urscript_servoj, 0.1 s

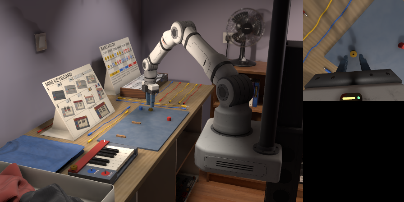R joints 43 59 72 0 50 -90, 552 -453 51, 0 0 -100, -74 67 0, 35. Torso joints 518. Base. Camera -66 1389 718, 30 -90 -32, -95 -32 0
servoj([0.7438, 1.0224, 1.2498, 0.0001, 0.8655, -1.5783])
rq_move(174)
set_torso([0.518])
set_base([0.000, 0.000, 0.0000])

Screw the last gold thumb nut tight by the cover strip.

servoj([0.7483, 1.0336, 1.2493, 0.0003, 0.8547, -1.5823])
